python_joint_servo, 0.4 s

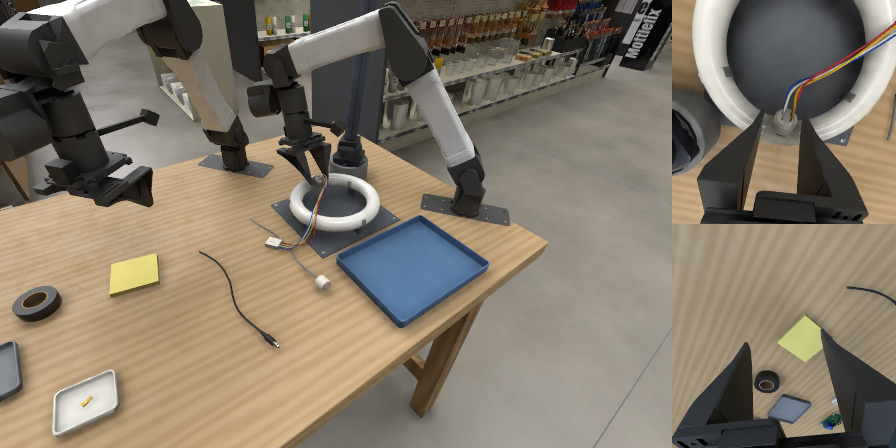R joints 1 24 76 80 90 -3, 396 -297 117, 0 -1 -100, -6 100 -1, 75. L joints 86 37 74 83 99 -39, 135 -36 61, 14 24 -96, 81 -59 -3, 40. Camera 764 186 469, -75 -21 -63, -29 96 3
right.servo_j([0.018, 0.424, 1.323, 1.395, 1.576, -0.046])
right.gripper.move(0.075)
left.servo_j([1.506, 0.645, 1.290, 1.440, 1.724, -0.680])
left.gripper.move(0.040)

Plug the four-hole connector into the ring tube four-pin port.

left.servo_j([1.508, 0.528, 1.290, 1.437, 1.721, -0.675])
